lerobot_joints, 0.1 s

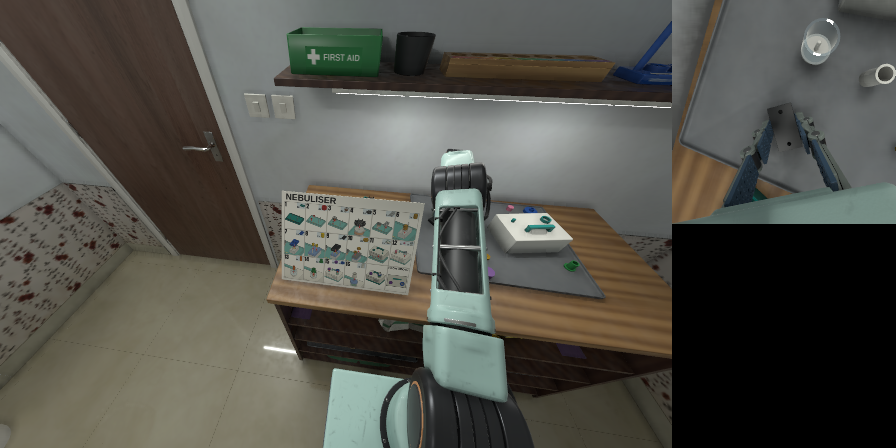R joints 5 69 -21 48 14 57 36, 724 -196 34, 12 -17 -98, -81 -59 0, 39. Torso joints 385. Base. Camera 0 146 683, 69 9 -72, 13 -99 0
{"j1.pos": 4.6, "j2.pos": 69.0, "j3.pos": -20.9, "j4.pos": 47.6, "j5.pos": 13.7, "j6.pos": 56.7, "j7.pos": 36.5, "grip.pos": 29, "t1.pos": 385.4, "forward.pos": 0.0, "left.pos": 0.0, "turn_left.pos": 0.0}

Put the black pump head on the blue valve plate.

{"j1.pos": 4.5, "j2.pos": 68.8, "j3.pos": -20.9, "j4.pos": 47.9, "j5.pos": 13.7, "j6.pos": 56.6, "j7.pos": 36.4, "grip.pos": 1, "t1.pos": 385.4, "forward.pos": 0.0, "left.pos": -0.2, "turn_left.pos": 0.0}
